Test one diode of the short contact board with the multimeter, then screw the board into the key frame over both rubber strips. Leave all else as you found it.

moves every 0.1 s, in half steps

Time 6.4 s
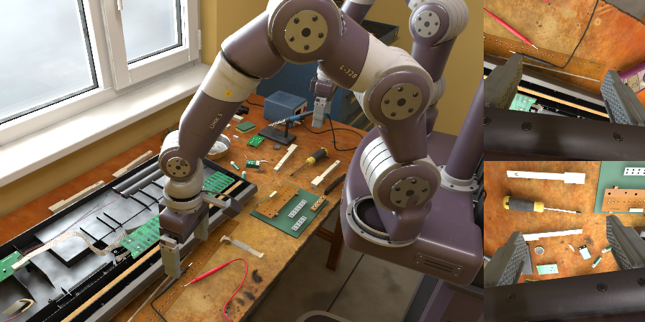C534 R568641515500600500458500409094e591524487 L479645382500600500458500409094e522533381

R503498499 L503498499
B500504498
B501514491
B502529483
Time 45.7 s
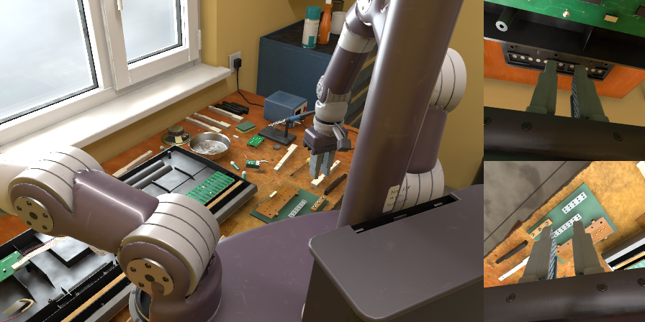C534 R556647452500600500408500460023e562531415 L334677392470593522442500419021e407586361

L493508510503500503500
L487516518503500503500
L482522525504502506500
L481528527504502506500
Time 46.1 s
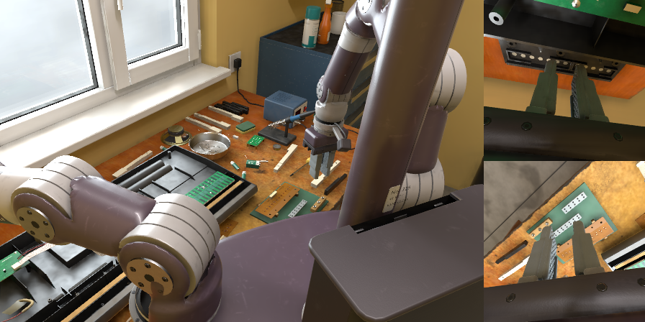C534 R556647452500600500408500460023e562531415 L331682396468591524441500419021e407593363

L482530525504502506500
L488530517
L496528509503500503500
L498524504
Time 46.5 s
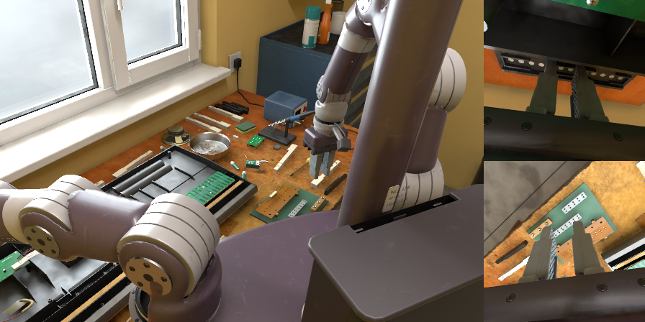C534 R556647452500600500408500460023e562531415 L329688400466590526441500420021e407605364

L502518501
L503512499
L503504499
L503500499
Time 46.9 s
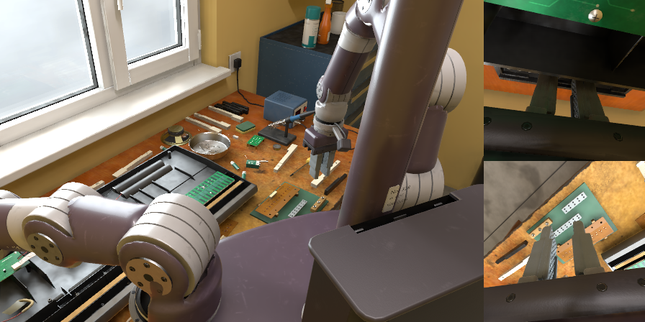C534 R556647452500600500408500460023e562531415 L329691400466590526441500420021e408610363

hold
L503498499500500500480
hold
hold
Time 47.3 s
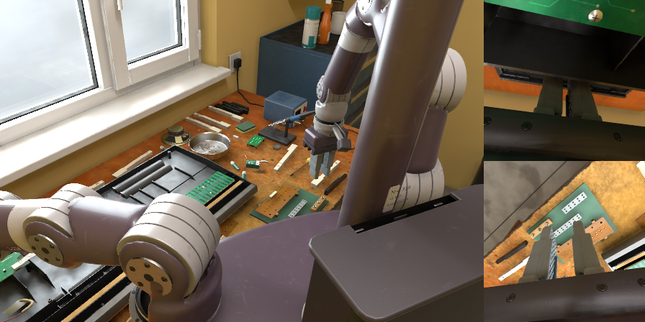C534 R556647452500600500408500460023e562531415 L329691400466590526441500420012e408611363

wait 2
L503492499
L503486499
L500478500
L503474499
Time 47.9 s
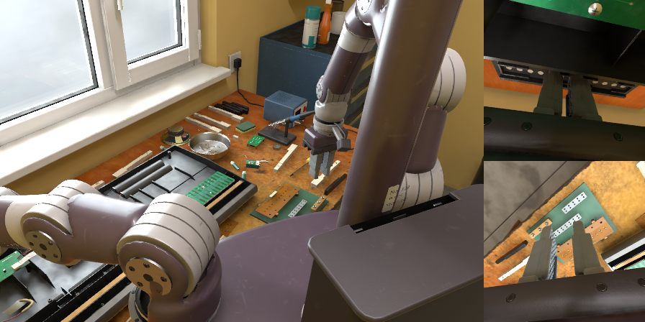C534 R556647452500600500408500460023e562531415 L328690400466590526441500419012e408608364

L503476499
L503480499
L503488499
hold
